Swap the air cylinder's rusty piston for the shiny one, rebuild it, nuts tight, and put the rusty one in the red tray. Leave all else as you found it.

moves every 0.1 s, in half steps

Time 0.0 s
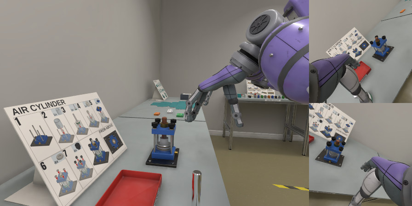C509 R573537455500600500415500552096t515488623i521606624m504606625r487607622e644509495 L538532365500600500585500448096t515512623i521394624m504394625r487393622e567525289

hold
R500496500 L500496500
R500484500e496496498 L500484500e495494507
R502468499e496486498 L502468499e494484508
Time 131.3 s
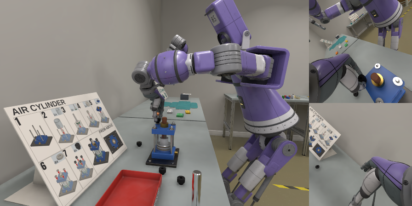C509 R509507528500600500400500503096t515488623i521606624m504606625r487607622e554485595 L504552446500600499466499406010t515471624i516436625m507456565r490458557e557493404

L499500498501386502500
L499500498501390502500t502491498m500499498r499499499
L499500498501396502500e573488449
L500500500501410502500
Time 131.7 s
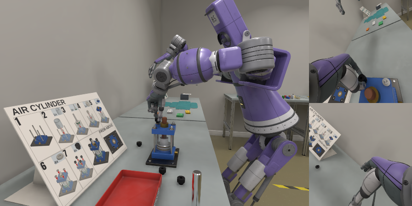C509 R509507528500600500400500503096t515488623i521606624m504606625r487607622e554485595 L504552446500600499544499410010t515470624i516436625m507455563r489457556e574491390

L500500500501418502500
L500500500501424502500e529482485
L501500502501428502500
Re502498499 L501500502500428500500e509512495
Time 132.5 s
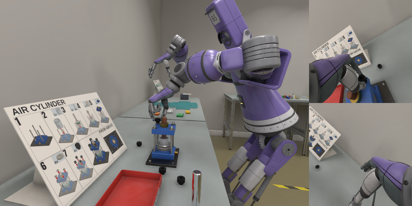C509 R509507527500600500400500503096t515488623i521606624m504606625r487607622e554485595 L504551446500600501600500509010t515470624i516437625m507455563r489457556e577490388

L498500501500394500500
L498500501497388500500e413490568
L498500501497386500500
L500498500499390498500t504489497i500508498e427500575
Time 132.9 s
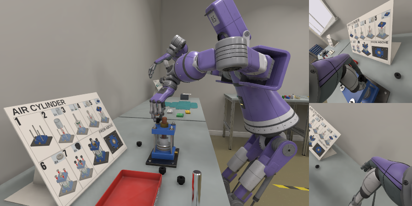C509 R509507528500600500400500503096t515488623i521606624m504606625r487607622e554485595 L504551446499600501560500580010t514471624i516437625m507455563r489457556e561489401

L500500500497388497500e434482582
L501500502497390497500e442460588
L501500502499392498500e455456582
L500500500499412498500e469468565
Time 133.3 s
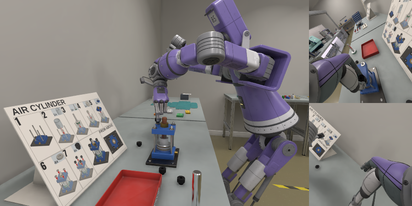C509 R509507528500600500400500503096t515488623i521606624m504606625r487607622e554485595 L504551446499600500483500599010t515470624i515437625m507455563r489457556e549482418

L498498501500436497500
L500498500500464497500
L500500500
hold
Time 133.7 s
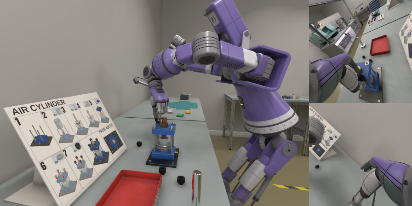C509 R509507528500600500400500503096t515488623i521606624m504606625r487607622e554485595 L504551446500600500462500592010t515470624i515437625m507455563r489457556e546482423

Lt504490497i501509497
Lt504492498i501508498
Lt501497499i500503499
L500500500500504500500t499500500i500499500
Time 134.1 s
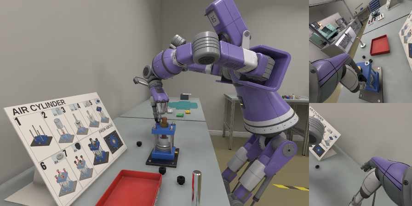C509 R509507528500600500400500503096t515488623i521606624m504606625r487607622e554485595 L504551446500600500462500593011t515471624i515436625m507455563r489457556e546482423

L500498500500522500500t499501500i500499500e505486496
L500496500500542500500t500502500i500498500
L500494500502570499500t500502500i500498500
L501492502502596499500t500502500i500498500e533480453
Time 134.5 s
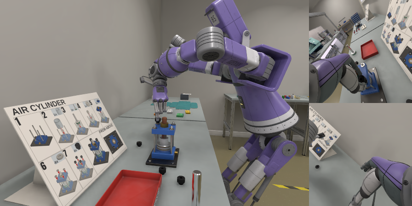C509 R509507528500600500400500503096t515488623i521606624m504606625r487607622e554485595 L504550446500600500503500600014t515473624i515433625m507455563r489457556e549478419

L503494500500606500500e544480440
L502498499500612500500i500499500m500501502r500501502
L500500500500610500500t500501500i500499500m500501506r500501505
L501502502502608499500i500499500r501502506
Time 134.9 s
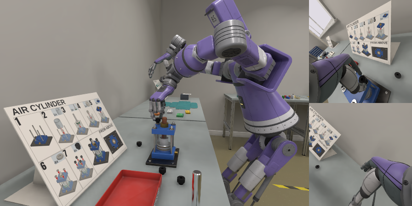C509 R509507527500600500400500503096t515488623i521606624m504606625r487607622e554485595 L504550446501600499577500564016t515475624i515432625m507456567r489458560e560477404

L500500500503610500500i500499500m500499505r501502506
L500500497501608502500m500499504r500501505
L502500499501600502500r500500503
L500500500503590500500m500500502
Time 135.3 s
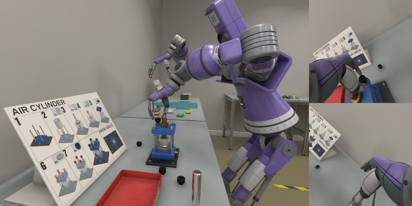C509 R509507527500600500400500503096t515488623i521606624m504606625r487607622e554485595 L504550446500600499600500491017t515475624i515431625m507455571r490460565e576483390

L499500498502586499500m499500502r500500501e535506480
Re503494503 L497500497502576499500
L496498498503572500500e506522492
L497498497503572500500m500501501
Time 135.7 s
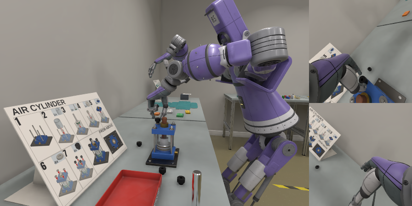C509 R509507528500600500400500503096t515488623i521606624m504606625r487607622e554484595 L504549446500600499582500443017t515475624i515431625m506456573r490460566e580485387

L499504496502574499500
L497500500500576500500
L500500500500582500500m500500501
L500500500500596500500
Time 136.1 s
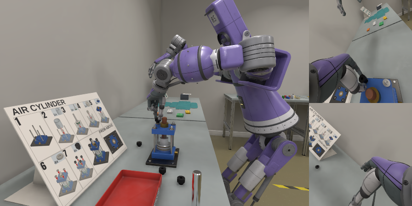C509 R509507528500600500400500503096t515488623i521606624m504606625r487607622e554484596 L504550446500600499529499404016t515475624i515431625m506457574r490460566e575490390

L498502501500606500500
L498502501500612500500e416508568
L498500501500612500500
L501500502499614498500e422502587
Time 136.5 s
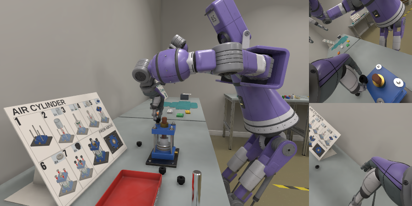C509 R509507527500600500400500503096t515488623i521606624m504606625r487607622e554484595 L504550446499600501448501415016t515475624i515431625m506457574r490460566e558492403

L501504502497612500500
L500504500497612500500e444498584
L499508498497602500500
L499506498496580501500
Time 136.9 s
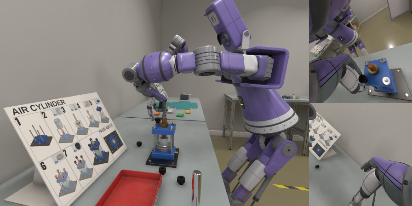C509 R509507528500600500400500503096t515488623i521606624m504606625r487607622e554484595 L504551446500600502405501469016t515475624i515431625m506457574r490460566e546493419

L500504497496552501500
L500500497497526500500
L499500498497508500500
hold
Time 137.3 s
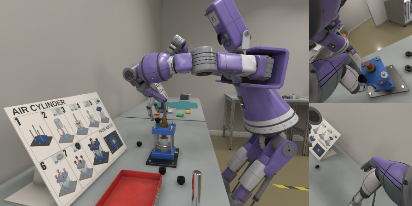C509 R509507527500600500400500503096t515488623i521606624m504606625r487607622e554484595 L504551446500600501400500494016t515475624i515431625m506457574r490460566e545493423

hold
L500500500t500497500i500504500
Lt500496500i500505500
Li500505500
Lt500497500i500501500
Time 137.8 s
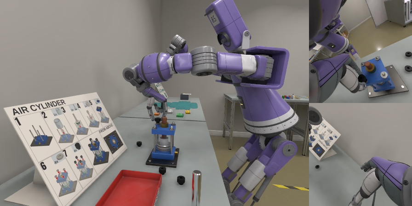C509 R509507528500600500400500503096t515488623i521606624m504606625r487607622e554484595 L504551446500600500400500493012t515472624i515434626m506457574r490460566e545493423

Lt501500500i500502499
Lt501496499i501506498m500500499r500500499
Lt501492498i501511497m500500497r500500497
Lt501490497i502512497
L500500500500492500500i501511497m500500497r500500497
L500500500500470500500m500500497r500500497e505496490
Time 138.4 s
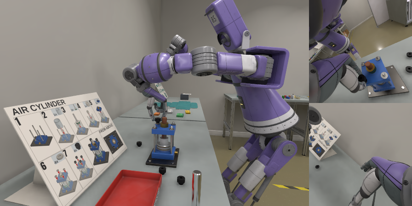C509 R509507528500600500400500503096t515488623i521606624m504606625r487607622e554484595 L504551446500600500400500491010t515471624i516435625m506456571r490460563e545493423

L500500500500444500500t501491498m500500497
L499500498500416500500m500500497r500500497
L499500498501398502500e540502430
L499500498501390502500m500500497r500499497
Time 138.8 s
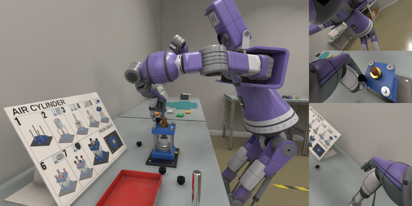C509 R509507528500600500400500503096t515488623i521606624m504606625r487607622e554484596 L504551446500600499428499430010t515470624i515435625m506456567r490460559e550493413

L500500500500388500500
L499500498500386500500m500500497r500499498e576490417
L499500498501388502500
L500500497501386502500
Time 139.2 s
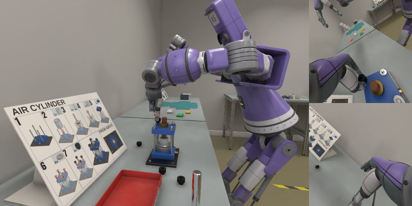C509 R509507528500600500400500503096t515488623i521606624m504606625r487607622e554484596 L504551446501600498506498400009t514470624i515436625m506456564r490458557e566492396

L502500499503396503500m500499499r500498499e576486447
L500500500503410503500
L501500502501420502500
L501500502501424502500
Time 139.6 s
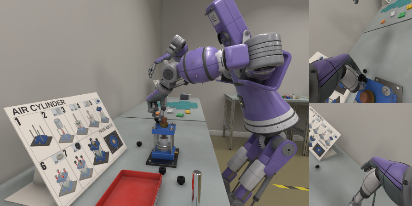C509 R509507527500600500400500503096t515488623i521606624m504606625r487607622e554484596 L504551446500600499562499422010t514470624i515436625m506455563r490457556e578489388

L501500502501428502500
Re501500502 L501500502500428500500e509510495
L501500502500424500500
Re502500499 L500500500500418500500e483512507
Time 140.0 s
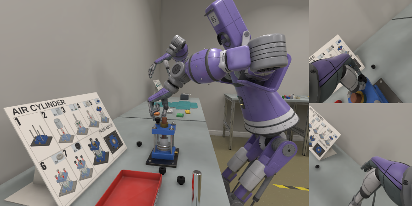C509 R509507528500600500400500503096t515488623i521606624m504606625r487607622e554484596 L504551446500600500596500474010t513470624i515436625m506455563r490457556e580489386

L500500500500412500500
L500500500500404500500
L500500500500394500500e427486551
L498500501499388498500t503490498i501509498
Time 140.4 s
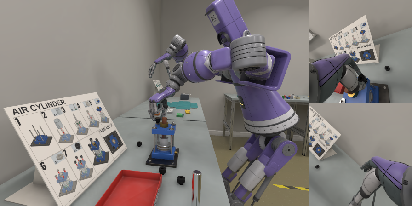C509 R509507527500600500400500503096t515488623i521606624m504606625r487607622e554484596 L504551446500600501593500536010t514470624i515437625m506455563r490457556e570489393

L498500501497386500500
L500500500497386500500e424494577
L500500500497388497500e432488581
L501502502499388496500e442466586
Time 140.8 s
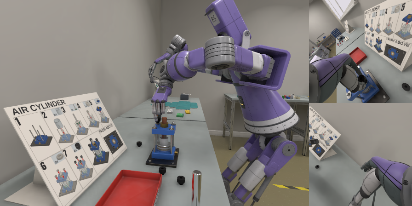C509 R509507528500600500400500503096t515488623i521606624m504606625r487607622e554484596 L504551446500600501525499597010t513471624i515437625m506455563r490456556e554487409

L501500502497390497500t504489497i501507498e455454582
L500498500499406498500e467462569
L498500501499432498500
L500500500499460498500e490498522
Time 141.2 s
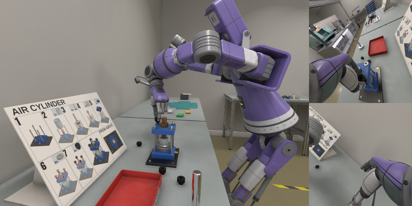C509 R509507528500600500400500503096t515488623i521606624m504606625r487607622e554484596 L504551446499600500464500593009t514470624i515436625m506455563r490456556e547481422

hold
L500500500
hold
L500500500502500499500
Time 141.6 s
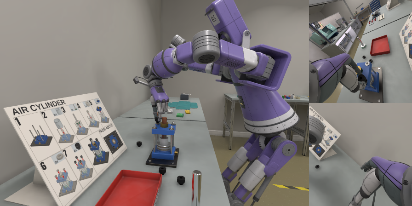C509 R509507528500600500400500503096t515488623i521606624m504606625r487607622e554484596 L504551446500600499462500592009t515470624i515436625m506455563r490456556e546480423

L500496500
L500492500
L500490500
L500488500
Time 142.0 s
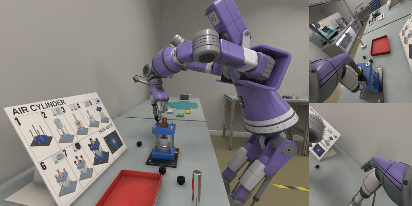C509 R509507528500600500400500503096t515488623i521606624m504606625r487607622e554484596 L504549446500600500461500592009t516470624i515436625m506455563r490456556e547480423

L500488500
L500490500
hold
L500498500
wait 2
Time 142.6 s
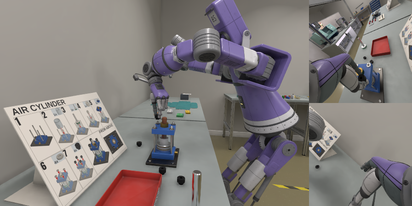C509 R509507528500600500400500503096t515488623i521606624m504606625r487607622e554484596 L504548446500600500461500592009t516470624i515436625m506455563r490456556e547479423

L500490503500516500500
L497484508500536500500
L485506532500564500500e500490506
L474538555500588500500e493496517
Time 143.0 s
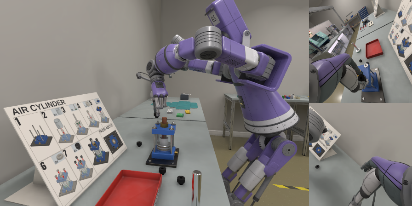C509 R509507527500600500400500503096t515488623i521606624m504606625r487607622e554484596 L502547449500600500487500599009t516470624i515436625m506455563r490456556e548477423

L467556572500604500500
L462562578500610500500
L464566580501614502500e492520507
L465566579501612502500e494522502
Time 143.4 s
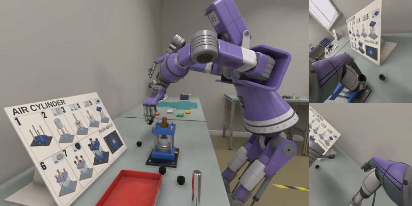C509 R509507528500600500400500503096t515488623i521606624m504606625r487607622e554484596 L494560465501600499563500578009t516470624i515436625m506455563r490456556e545480426

L463566583501614502500t500491497i501509497e494528500
L464564580503612500500e497552487
L465566576503612500500e496556490
L467568566501606502500
